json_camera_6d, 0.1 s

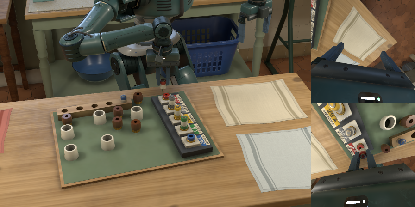R 26 -79 1724, 2 83 56, -100 6 -5, 20. L 349 -248 1727, 2 83 56, 81 -35 48, 110. Base. Camera 1849, -2 -83 -56
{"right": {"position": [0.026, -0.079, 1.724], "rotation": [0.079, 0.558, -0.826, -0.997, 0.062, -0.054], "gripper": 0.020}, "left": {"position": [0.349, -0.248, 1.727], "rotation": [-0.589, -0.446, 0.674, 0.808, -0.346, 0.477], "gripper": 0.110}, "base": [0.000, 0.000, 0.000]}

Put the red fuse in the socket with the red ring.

{"right": {"position": [0.037, -0.076, 1.728], "rotation": [0.080, 0.558, -0.826, -0.996, 0.065, -0.052], "gripper": 0.011}, "left": {"position": [0.349, -0.248, 1.727], "rotation": [-0.589, -0.447, 0.674, 0.808, -0.345, 0.477], "gripper": 0.110}, "base": [0.000, 0.000, 0.000]}
